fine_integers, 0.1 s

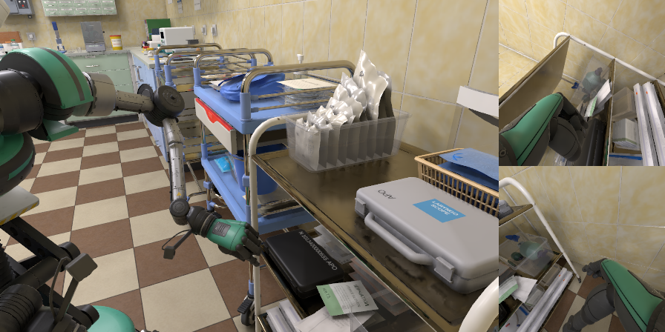R 563 -53 645, 26 70 -67, 84 -51 -21, 96, tips 15 -12 123, 21 106 124, 4 106 125, -13 107 122, -28 104 102. L 553 300 555, 56 29 -77, -82 34 -47, 0, tips 21 -44 81, 17 -48 125, 6 -43 75, -10 -40 66, -22 -39 60. Camera 799 -288 1094, -36 84 -40, 93 38 -4
56345,-5270,64502,-21891,-11031,-7992,9600,1492,-1201,12307,2112,10562,12425,394,10631,12533,-1256,10666,12164,-2815,10435,10224,55266,30029,55550,-14959,19543,-1521,0,2148,-4439,8073,1717,-4782,12452,647,-4342,7462,-1013,-4019,6576,-2221,-3862,6016

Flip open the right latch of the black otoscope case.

56345,-5278,64498,-21881,-11033,-7995,9600,1492,-1200,12307,2112,10562,12425,393,10631,12533,-1256,10666,12164,-2815,10434,10224,57524,30772,54222,-18377,17433,-2119,0,2176,-4503,8043,1675,-4824,12472,662,-4321,7471,-1015,-4019,6566,-2217,-3862,6009
